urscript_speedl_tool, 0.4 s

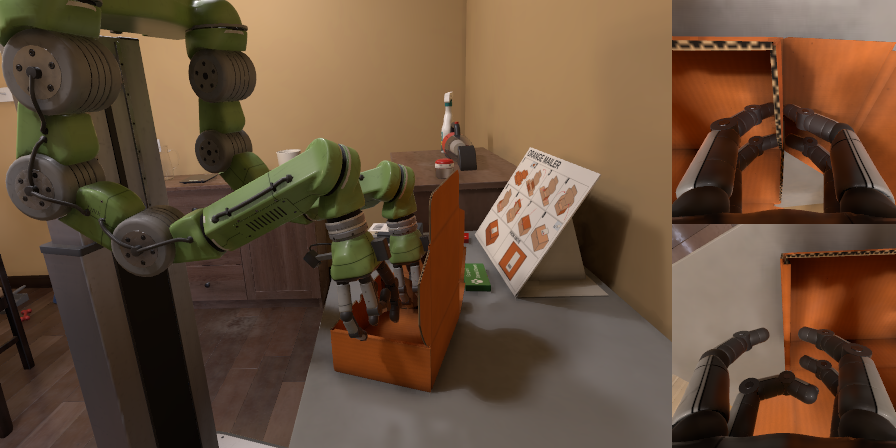R 41 349 606, 23 97 -11, 43 0 90, 31, tips 18 -23 145, 18 24 145, -18 26 143, -18 20 99. L 147 426 836, 19 98 -9, 44 -1 90, 5, tips 19 6 143, 18 -15 148, -18 -11 139, -18 9 139. Base. Camera 1255, -2 29 96, 100 7 0

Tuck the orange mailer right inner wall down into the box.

speedl(in_tool([-0.002, 0.001, -0.001, 0.00, 0.01, 0.00]), a=5) # right
rq_move(190) # right
set_thumb([0.000, 0.000, 0.000]) # right
set_index([0.000, 0.002, 0.000]) # right
set_middle([0.000, -0.001, 0.003]) # right
set_ring([0.000, 0.000, 0.000]) # right
speedl(in_tool([0.000, 0.001, 0.000, 0.00, 0.00, 0.00]), a=5) # left
rq_move(244) # left
set_thumb([0.000, 0.000, 0.000]) # left
set_index([0.000, 0.000, 0.000]) # left
set_middle([0.000, 0.000, 0.000]) # left
set_ring([0.000, -0.012, -0.002]) # left
set_base([0.000, 0.000, 0.000])
